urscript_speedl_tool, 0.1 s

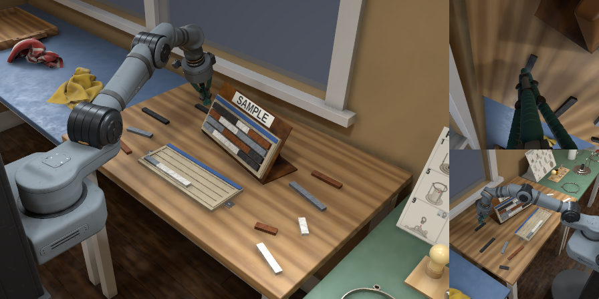R -55 826 1513, 17 94 31, 27 26 -93, 2. Base. Camera 875, 1 57 82, 100 -1 0

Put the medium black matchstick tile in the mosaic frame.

speedl(in_tool([0.027, -0.015, 0.027, 0.04, 0.02, 0.00]), a=5)
rq_move(254)
set_base([0.000, 0.000, 0.00])
